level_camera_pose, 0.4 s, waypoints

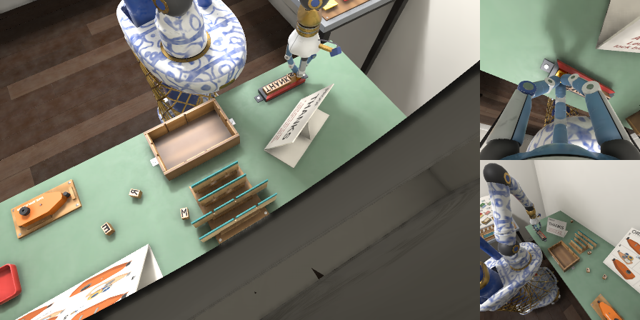R 159 685 604, 1 100 0, -87 1 -49, 1, tips 0 -8 147, 9 4 148, -6 5 146. Camera 736, -3 91 40, 100 3 0
R540671401501600500413501451001t500500500i500500500m500500500

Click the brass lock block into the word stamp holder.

R540673402501600500413501451000t500501500i496500498m497499501
